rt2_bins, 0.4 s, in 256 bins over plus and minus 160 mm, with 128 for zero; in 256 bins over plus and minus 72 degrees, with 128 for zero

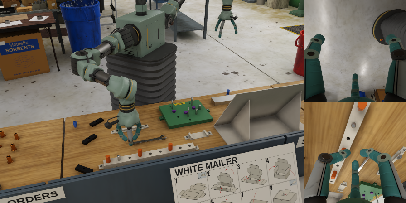R 374 -641 93, 0 1 -100, -65 76 1, 27, tips 0 -21 147, 18 11 147, -18 11 147. L 375 475 235, 0 0 -100, 0 -100 0, 142, tips 0 82 147, 71 -41 147, -71 -41 147. Base. Camera 916 -1309 788, -46 72 -52, 85 52 -3

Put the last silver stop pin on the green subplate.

0 119 96 121 128 129 134 208 128 128 128 128 128 128 128 128 128 128 128 128 128 128 128 0 128 128 128 128 128 128 128 128 128 128 128 128
